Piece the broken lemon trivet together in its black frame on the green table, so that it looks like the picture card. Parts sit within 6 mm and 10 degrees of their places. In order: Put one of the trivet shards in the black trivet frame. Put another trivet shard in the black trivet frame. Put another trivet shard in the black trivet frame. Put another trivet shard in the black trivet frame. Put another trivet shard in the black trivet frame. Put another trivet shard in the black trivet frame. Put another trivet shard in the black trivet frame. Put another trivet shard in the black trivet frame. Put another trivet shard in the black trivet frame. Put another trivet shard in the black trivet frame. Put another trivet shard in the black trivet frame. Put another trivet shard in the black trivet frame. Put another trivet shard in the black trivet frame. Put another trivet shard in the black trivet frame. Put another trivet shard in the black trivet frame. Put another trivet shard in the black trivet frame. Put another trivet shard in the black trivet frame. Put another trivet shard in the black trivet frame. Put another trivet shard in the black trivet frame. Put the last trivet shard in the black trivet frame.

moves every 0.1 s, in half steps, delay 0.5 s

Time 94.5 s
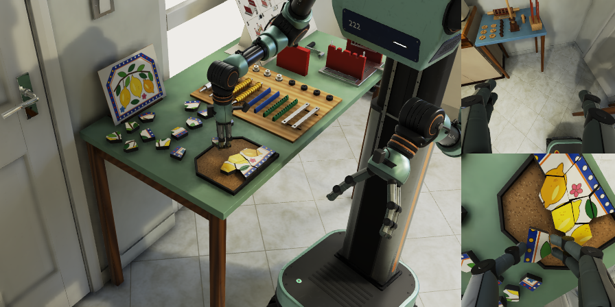C538 R493763601499600500521500402036t500474645i512525646m488528647e549694662 L567704463447570452439508579126t500575645i512426647m488426647e651706530

hold
R503500501
hold
hold
hold
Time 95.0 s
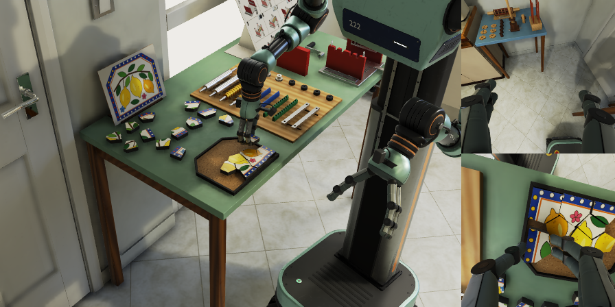C538 R516765609499600500461499408036t500474645i512525646m488528647e563689670 L567704463447570452439508579126t500575645i512426647m488426647e651706530

R502502499502502499500
R501506497502504499500
R501508497
R502508499
R502508499
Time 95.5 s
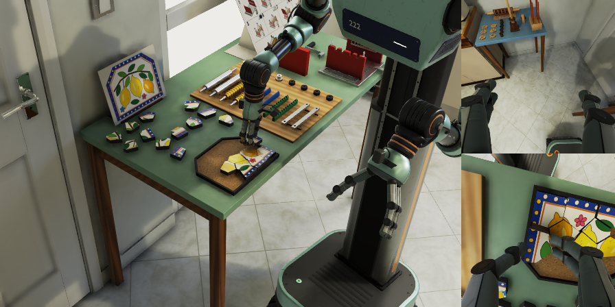C538 R517766609500600500461499408036t500474645i512525646m488528647e565689671 L567704463447570452439508579126t500575645i512426647m488426647e651706530

R503506501498500501500
R502506503488500500500
R503506505476500498500
R504506507473500497500
R502506508477500497500
